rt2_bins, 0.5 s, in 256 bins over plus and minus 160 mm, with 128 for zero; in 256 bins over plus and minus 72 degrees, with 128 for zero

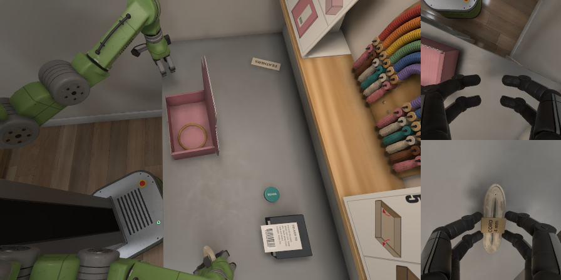R 380 -383 48, 0 5 -100, -100 -5 -1, 36, tips 18 -21 145, 18 31 146, -18 26 146, -18 -21 145. L 537 329 119, 0 0 -100, 0 100 0, 30, tips 19 23 130, 18 -23 130, -18 -23 130, -18 23 131. Base. Camera 450 -261 799, 14 32 -94, 88 -47 -2

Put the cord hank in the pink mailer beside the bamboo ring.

0 140 149 133 128 128 115 212 128 128 128 128 128 128 128 128 128 128 128 128 128 128 128 128 128 128 195 128 128 128 128 128 128 128 128 128 128 128 128 128 128 128
